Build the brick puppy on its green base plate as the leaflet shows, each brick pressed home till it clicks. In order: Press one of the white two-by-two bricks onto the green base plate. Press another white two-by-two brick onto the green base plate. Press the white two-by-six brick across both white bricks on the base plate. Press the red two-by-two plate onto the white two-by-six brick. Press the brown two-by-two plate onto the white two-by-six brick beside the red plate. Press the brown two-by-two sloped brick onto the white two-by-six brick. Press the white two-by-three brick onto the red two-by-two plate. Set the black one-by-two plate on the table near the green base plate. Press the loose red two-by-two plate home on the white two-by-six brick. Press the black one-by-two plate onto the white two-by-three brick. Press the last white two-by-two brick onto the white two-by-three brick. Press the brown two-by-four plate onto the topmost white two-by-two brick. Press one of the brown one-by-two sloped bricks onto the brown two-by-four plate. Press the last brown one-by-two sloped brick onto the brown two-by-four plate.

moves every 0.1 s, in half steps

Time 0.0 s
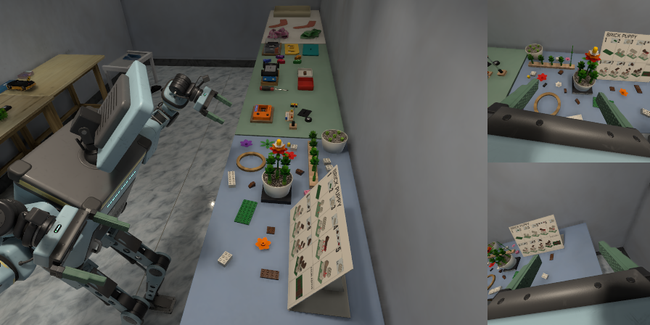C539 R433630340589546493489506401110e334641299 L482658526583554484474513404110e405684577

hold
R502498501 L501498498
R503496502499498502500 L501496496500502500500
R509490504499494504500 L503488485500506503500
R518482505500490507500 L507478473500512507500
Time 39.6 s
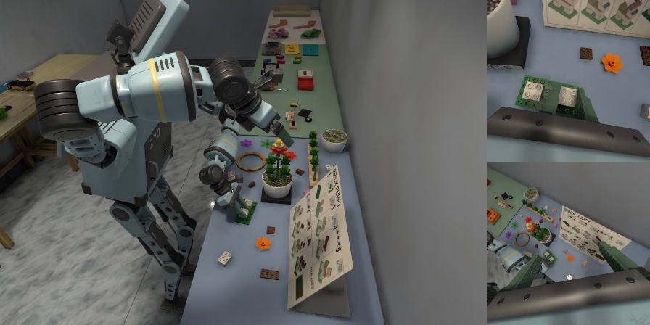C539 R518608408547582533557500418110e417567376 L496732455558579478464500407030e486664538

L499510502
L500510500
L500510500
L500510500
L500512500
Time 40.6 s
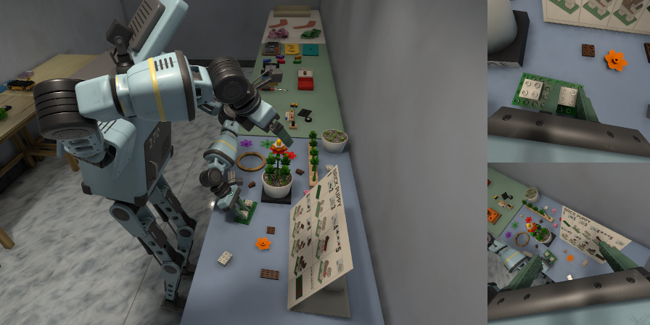C539 R518608408547582533557500418110e417567376 L496736455559578478464500407030e486664536

L499530502
L499536502
L499540502
R505502496 L503502500500500503500
L502496501502500504500
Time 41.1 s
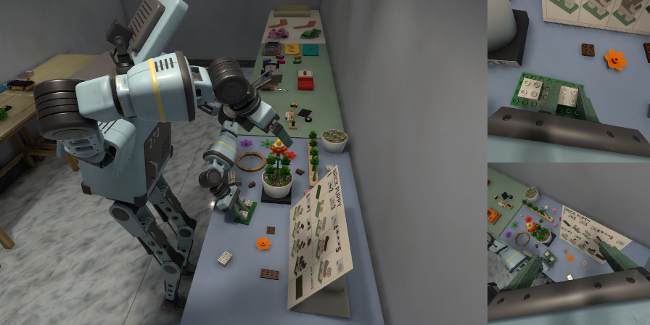C539 R518609408547582533557500418110e417567376 L495737455560577477464500407031e486664535

L506496499
hold
hold
hold
hold
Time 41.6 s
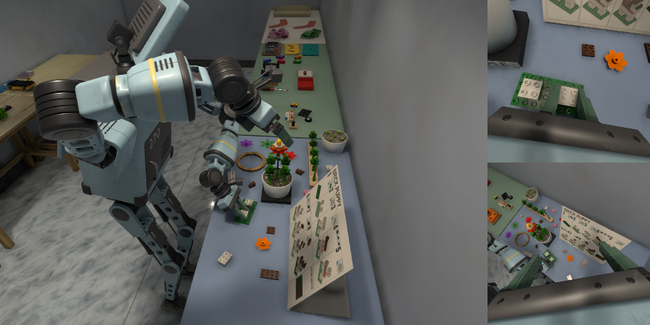C539 R518608408547582533557500418110e417567376 L496736455559578478464500407030e486664535

L499502502500500503521
hold
hold
hold
hold
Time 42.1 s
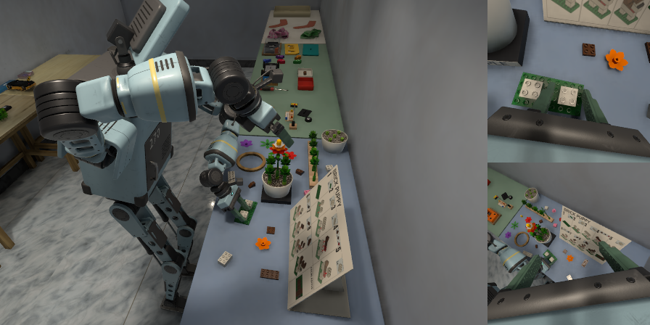C539 R518608408547582533557500418110e417567376 L496736455558578478464500407051e487663536

L500498500
L500494500
L499486502502502501500
L495478507500504503500
L494472515502510504500
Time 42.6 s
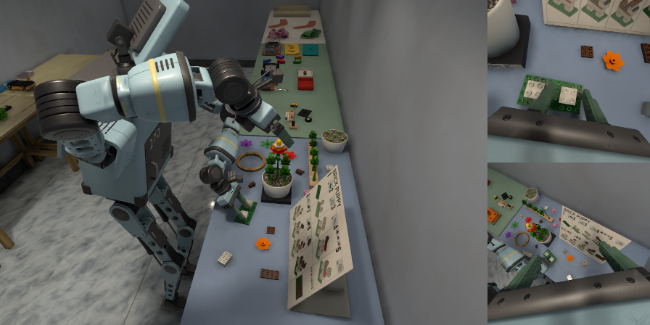C539 R519608407547582533557500418110e417567376 L495732456556579477462500407051e488662537

L494472525504516505500
L492474536504524508500
L486480544505528511495e521456557
L484482547506530512500e519454560
L484486550508532510500e513458561
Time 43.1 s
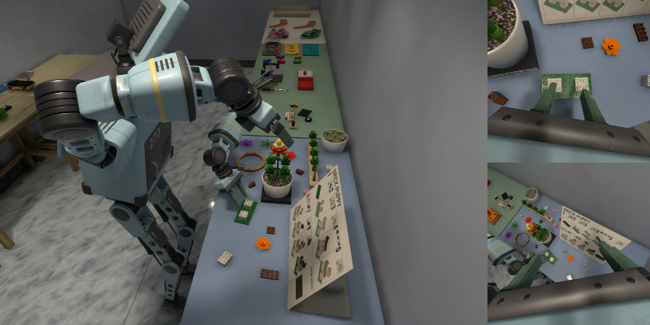C539 R519608408547582533557500418110e417567376 L492726467543585469440501420046e493651551

L485490553509532511500
L486492554509532511500
L484496555509532509500
L482500556509532509500e502458546
L485500556511532508500
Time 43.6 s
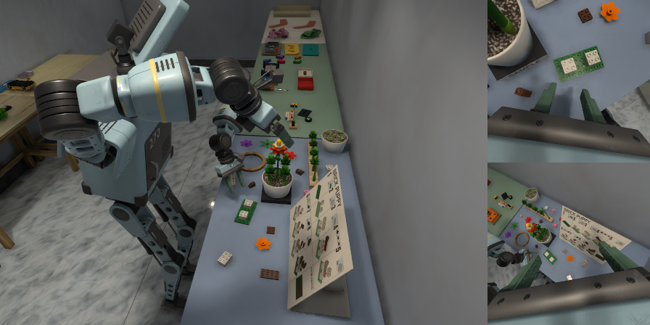C539 R519608408547582533557500418110e417567376 L488725483526590466419501442046e495640566

L485500556511532508500
L485502556511532508500
L486504558511532508500e488484548
L486508558513532506500e482504556
L484512557512532504500e480510552
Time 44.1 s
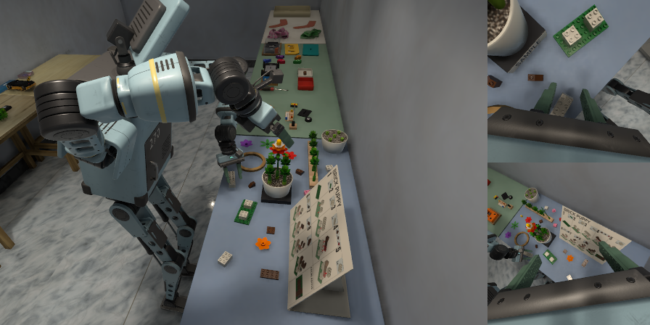C539 R519608407547582533557500418110e417567376 L485725497511595470406501467046e493634579

L485512556512532504500e481506545
L486514554512530504500e482504539
R500502500 L488520548510526502500e484510533
L491522540510522502500e486518527
L495520528506516502500e490518518
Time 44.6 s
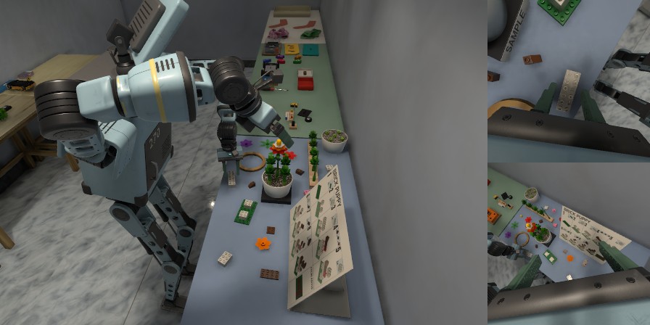C539 R519608408547582533557500418110e417567376 L482730512502598478400500494046e488637589

L497518515504508501500e493516510
L497512508
L500504500500502500500
L500504500
hold
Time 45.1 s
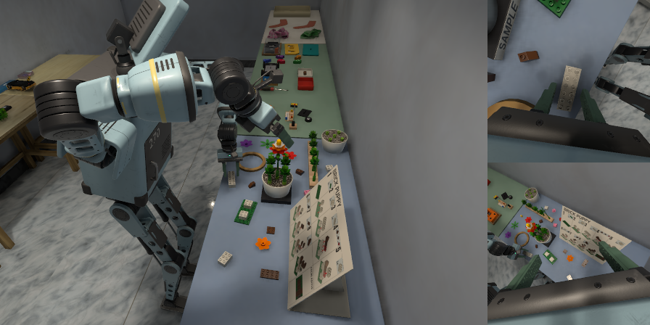C539 R518608408547582533557500418110e417567376 L481733513501598479400500497046e487639591

hold
L499506502
L499514502
L498524503
L499530502500502500500
L497524500
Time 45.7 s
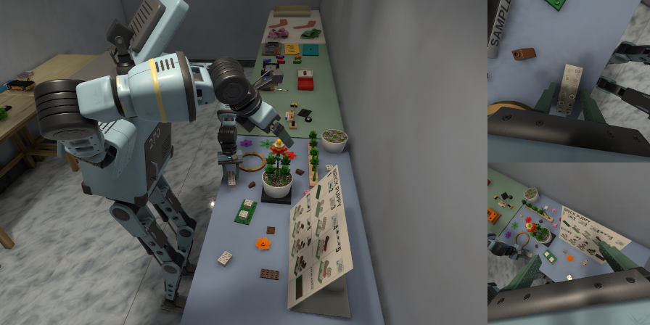C539 R518608408547582533557500418110e417567376 L481737513500598479400500498046e487642590

L500512500
hold
hold
L500500500500500500460
L500500500500500500460
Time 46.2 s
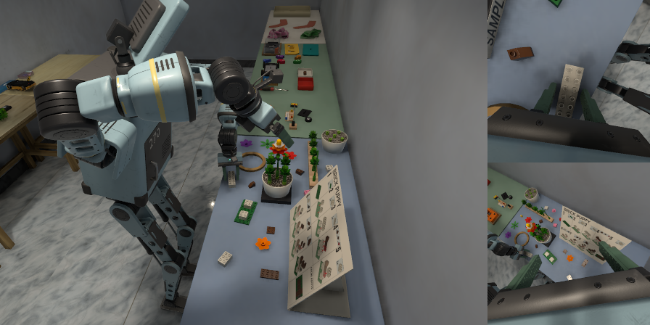C539 R518608408547582533557500418110e417567376 L481739513500598479400500498040e487643590

L500500500500500500460
L500500500500500500467
hold
L500498500
L500496500
L502490494500502500500
